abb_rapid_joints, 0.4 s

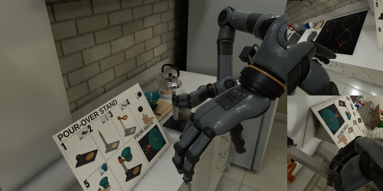R joints 6 98 -73 132 -55 -71 52, 408 -369 976, 63 -74 -22, 74 66 -9, 12, tips 17 34 123, 25 62 125, 6 62 124, -14 59 121. L joints 45 57 -25 123 51 -97 53, 575 193 1182, 0 0 -100, -100 0 0, 96, tips 17 13 122, 29 -106 123, 6 -107 125, -18 -107 121. Torso joints 728. Base. Camera 756 472 1466, -20 -87 -45, -97 25 -5
T_ROB_R: MoveAbsJ [6.2,97.5,-73.0,132.1,-55.1,-70.8,52.0], vmax, fine, tool0;
T_ROB_R: g_MoveTo 11.6;
T_ROB_R: Set_thumb [16.7,33.9,123.1];
T_ROB_R: Set_index [24.8,61.8,124.8];
T_ROB_R: Set_middle [5.6,62.2,124.0];
T_ROB_R: Set_ring [-13.6,58.9,121.0];
T_ROB_L: MoveAbsJ [45.3,57.0,-24.9,122.8,51.4,-97.4,53.0], vmax, fine, tool0;
T_ROB_L: g_MoveTo 96.0;
T_ROB_L: Set_thumb [16.9,12.7,122.0];
T_ROB_L: Set_index [29.1,-106.0,123.5];
T_ROB_L: Set_middle [5.6,-106.9,124.6];
T_ROB_L: Set_ring [-18.0,-107.0,121.0];
Set_torso [727.8];
Set_base [0.0,0.0,0.0];

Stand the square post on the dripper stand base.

T_ROB_R: MoveAbsJ [4.3,94.8,-74.0,129.7,-61.1,-75.2,54.3], vmax, fine, tool0;
T_ROB_R: g_MoveTo 0.0;
T_ROB_R: Set_thumb [21.8,68.6,105.6];
T_ROB_R: Set_index [22.9,39.4,114.8];
T_ROB_R: Set_middle [5.6,53.7,120.4];
T_ROB_R: Set_ring [-12.7,52.5,118.7];
T_ROB_L: MoveAbsJ [45.2,57.1,-24.8,122.9,51.4,-97.4,53.0], vmax, fine, tool0;
Set_base [-0.1,0.0,0.0];
